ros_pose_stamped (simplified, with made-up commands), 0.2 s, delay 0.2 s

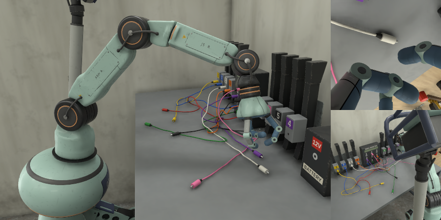R 539 -290 70, 7 -34 -94, 21 -91 35, 35, tips 0 28 103, 20 12 133, -21 12 132. Base. Camera 202 -946 447, 9 94 -33, 99 -12 -6
pose: {position: {x: 0.5392, y: -0.2899, z: 0.0698}, orientation: {x: 0.978, y: 0.110, z: 0.018, w: 0.176}}
gripper: {position: 0.0346}
thumb: {thumb_x: 0.0000, thumb_y: 0.0282, thumb_z: 0.1027}
index: {index_x: 0.0204, index_y: 0.0123, index_z: 0.1326}
middle: {middle_x: -0.0207, middle_y: 0.0119, middle_z: 0.1324}
base: {forward: 0.0000, left: 0.0000, turn_left: 0.000}

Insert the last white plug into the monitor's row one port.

pose: {position: {x: 0.5383, y: -0.3004, z: 0.0533}, orientation: {x: 0.979, y: 0.100, z: 0.016, w: 0.178}}
thumb: {thumb_x: 0.0000, thumb_y: 0.0284, thumb_z: 0.1023}
index: {index_x: 0.0204, index_y: 0.0121, index_z: 0.1326}
middle: {middle_x: -0.0210, middle_y: 0.0121, middle_z: 0.1325}
base: {forward: 0.0002, left: 0.0000, turn_left: 0.000}
